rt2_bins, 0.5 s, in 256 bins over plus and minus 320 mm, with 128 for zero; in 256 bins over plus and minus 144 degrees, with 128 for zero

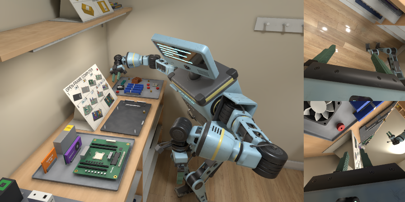R 443 -604 112, 36 81 -46, -73 55 40, 35. L 430 363 106, -1 0 -100, -34 -94 0, 110. Base. Camera 778 891 786, -34 -80 -50, -92 39 2

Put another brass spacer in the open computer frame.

0 104 102 127 102 137 133 174 128 128 128 128 128 128 0 128 128 128
